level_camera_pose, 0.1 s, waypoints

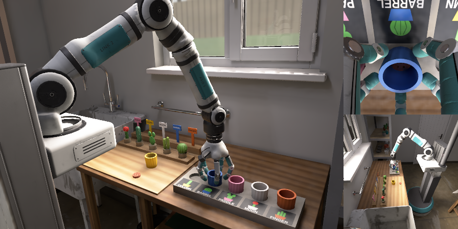R 132 544 885, 0 100 0, -1 0 100, 65, tips 0 -40 147, 38 -13 146, 24 33 147, -24 33 147, -38 -13 147. Base. Camera 1383, -2 31 95, 100 7 0
R533636471500600500499500600065t500500500i500500500m500500500r500500500l500500500 B500500500

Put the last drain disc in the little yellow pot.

R531626471500600500499500600055t500505500i496502500m497495500r503496500l505502500 B499500500
